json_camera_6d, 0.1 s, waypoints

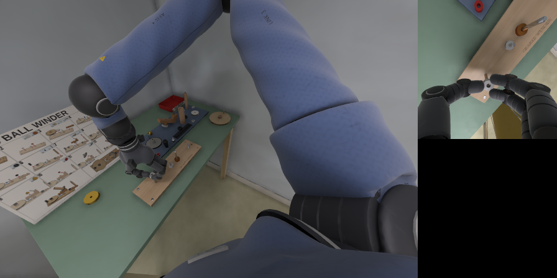R -230 148 565, 10 71 70, 99 -10 -4, 9, tips 0 -17 158, 15 14 160, -15 14 160. Base. Camera 577, 0 -71 -70
{"arm": {"position": [-0.230, 0.148, 0.565], "rotation": [-0.047, -0.697, 0.716, 0.994, -0.104, -0.036], "gripper": 0.009, "thumb": [0.000, -0.017, 0.158], "index": [0.015, 0.014, 0.160], "middle": [-0.015, 0.014, 0.160]}, "base": [0.000, 0.000, 0.000]}

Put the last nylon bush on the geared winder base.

{"arm": {"position": [-0.231, 0.149, 0.566], "rotation": [-0.047, -0.697, 0.715, 0.994, -0.104, -0.037], "gripper": 0.000, "thumb": [0.000, -0.015, 0.157], "index": [0.015, 0.010, 0.158], "middle": [-0.015, 0.010, 0.158]}, "base": [0.000, 0.000, 0.000]}
